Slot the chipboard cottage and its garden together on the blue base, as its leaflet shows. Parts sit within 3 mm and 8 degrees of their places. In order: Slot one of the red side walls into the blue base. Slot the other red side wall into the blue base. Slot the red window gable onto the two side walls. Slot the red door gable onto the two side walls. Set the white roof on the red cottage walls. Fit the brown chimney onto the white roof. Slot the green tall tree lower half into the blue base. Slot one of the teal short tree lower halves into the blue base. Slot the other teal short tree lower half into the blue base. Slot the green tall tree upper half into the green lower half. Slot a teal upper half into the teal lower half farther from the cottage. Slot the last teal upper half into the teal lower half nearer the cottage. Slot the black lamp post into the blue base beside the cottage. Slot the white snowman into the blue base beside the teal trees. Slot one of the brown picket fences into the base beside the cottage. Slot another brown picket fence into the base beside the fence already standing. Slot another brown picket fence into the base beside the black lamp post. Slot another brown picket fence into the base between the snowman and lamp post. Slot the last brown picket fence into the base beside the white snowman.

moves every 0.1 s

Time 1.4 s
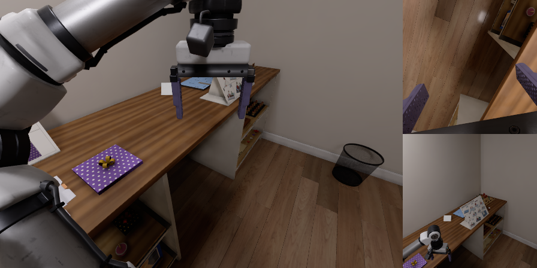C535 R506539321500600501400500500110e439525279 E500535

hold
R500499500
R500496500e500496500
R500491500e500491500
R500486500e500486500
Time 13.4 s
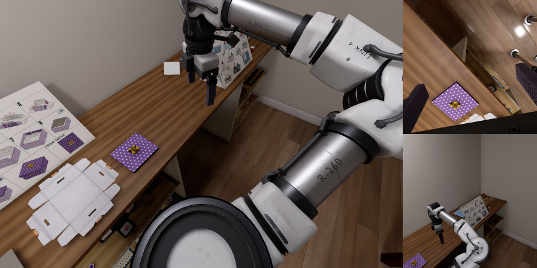C553 R501580352500600500546500411110e568536294 E500553

B502498501
B503496502
R501500500 B503494503
B505492503
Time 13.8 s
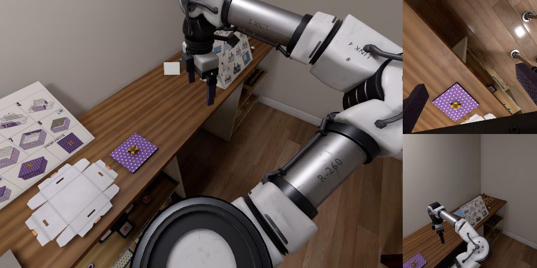C553 R501580351500600500546500411110e568536294 E500553

B506491504
B507490505
B508488505
B510486506
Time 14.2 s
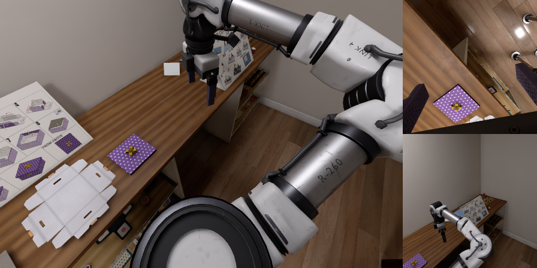C553 R501580351500600500546500411110e568536294 E500553

B511484507
B511483508
B512482508
B514480508
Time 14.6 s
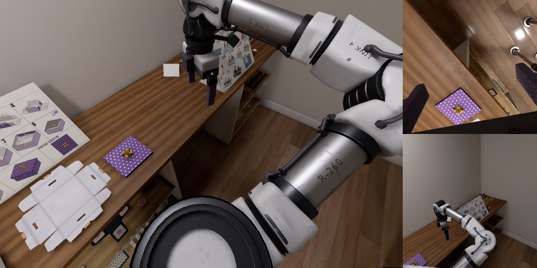C553 R501580351500600500546500411110e568536294 E500553

B515478509
B516477510
B517476511
B518475512
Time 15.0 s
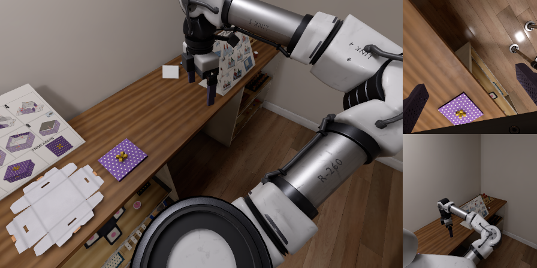C553 R501580351500600500546500411110e568536294 E500553

B518473512
B519471512
R500500500 B520470513
B522469514
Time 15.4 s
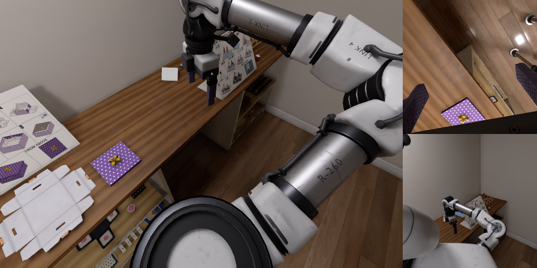C553 R501580351500600500546500411110e568536294 E500553

B523468514
B523466515
B524465515
B525464516
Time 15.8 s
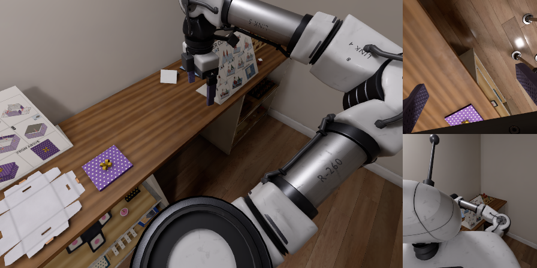C553 R501580352500600500546500411110e568536294 E500553

B526463516
B526462517
B527461517
B528460518
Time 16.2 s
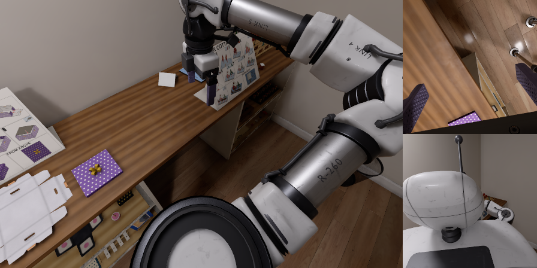C553 R501580351500600500546500411110e570536295 E500553

B529459518
B529459519
B529458519
B530457519
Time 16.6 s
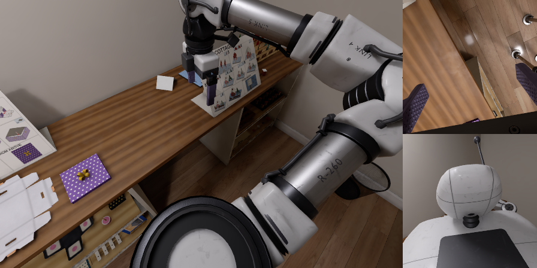C553 R501580351500600500546500411110e568536294 E500553

B531456519
B532455520
B532454520
B532454520
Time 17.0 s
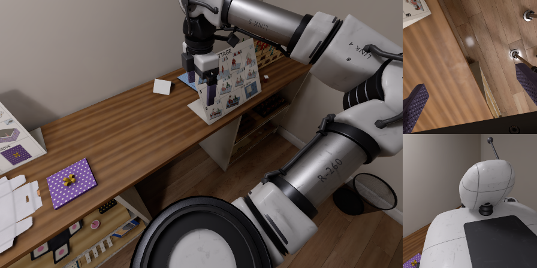C553 R501580351500600500546500411110e568536294 E500553

B532454521
B533453521
B533452521
B533452521
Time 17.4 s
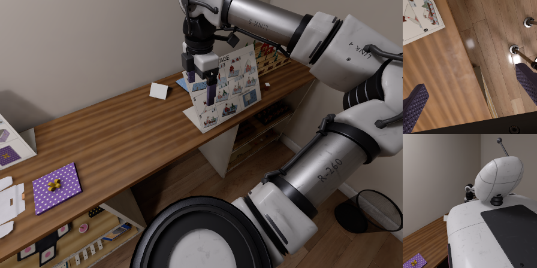C553 R501580351500600500546500411110e568536294 E500553

B534452521
B534452521
B534452522
B534452522
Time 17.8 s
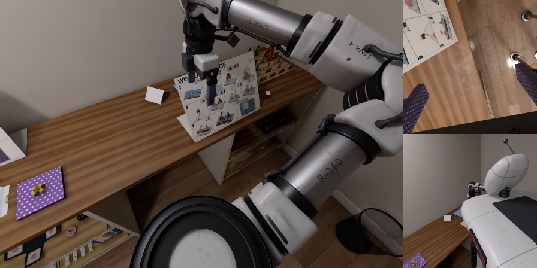C553 R501580351500600500546500411110e568536294 E500553

B534451522
B534451521
B534451522
B535451522
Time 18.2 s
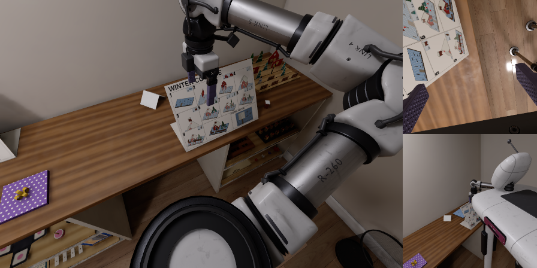C553 R501580351500600500546500411110e568536294 E500553

B534451522
B534452521
B534452521
B534452521
